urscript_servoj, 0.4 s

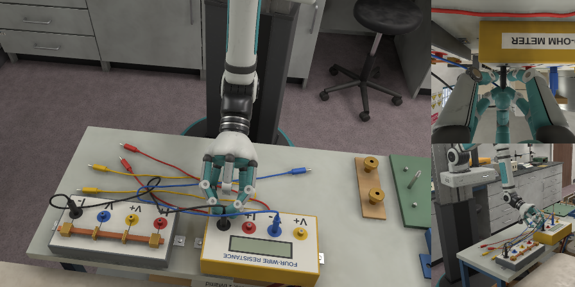R joints -18 56 116 6 -55 -38, 666 171 103, 86 18 -47, 24 66 71, 23, tips 0 -26 146, 25 -9 147, 2 11 143, 12 -17 93, -11 1 143. Torso joints 786. Base. Camera 1047 287 739, -63 -22 -75, -34 94 1
servoj([-0.3069, 0.9849, 2.0230, 0.1052, -0.9522, -0.6559])
rq_move(218)
set_thumb([0.000, -0.026, 0.146])
set_index([0.025, -0.009, 0.147])
set_middle([0.002, 0.011, 0.143])
set_ring([0.012, -0.017, 0.093])
set_little([-0.011, 0.001, 0.143])
set_torso([0.786])
set_base([0.000, 0.000, 0.0000])

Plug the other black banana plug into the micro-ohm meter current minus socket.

servoj([-0.3064, 0.9979, 2.0168, 0.1051, -0.9439, -0.6563])
rq_move(220)
set_index([0.026, -0.009, 0.147])
set_middle([-0.007, -0.007, 0.129])
set_little([0.008, 0.004, 0.129])
